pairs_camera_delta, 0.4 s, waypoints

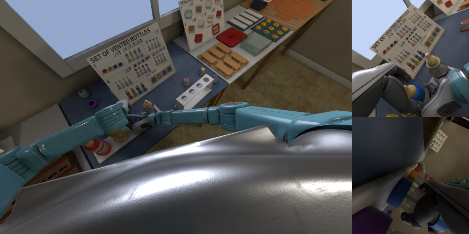R -245 7 639, -77 -41 49, -60 72 -33, 15, tips 15 26 123, 21 61 123, 4 51 123. L -214 -6 570, 0 42 91, 42 82 -38, 47, tips 15 -13 124, 21 -75 125, 4 -75 125. Base. Camera 645, 0 -42 -91

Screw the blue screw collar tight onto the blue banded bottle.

R: position x=+0 y=+0 z=+0 grip=-15 thumb thumb_x=+2 thumb_y=+21 thumb_z=-5 index index_x=+0 index_y=-11 index_z=-3 middle middle_x=+0 middle_y=-3 middle_z=-1 | L: position x=+1 y=+1 z=+0 rotation rx=+0.0 ry=+12.0 rz=+26.3 grip=-16 thumb thumb_x=+2 thumb_y=-27 thumb_z=-5 index index_x=-1 index_y=+19 index_z=-4 middle middle_x=+0 middle_y=+12 middle_z=-3 | base forward=+0 left=+0 turn_left=+0.0
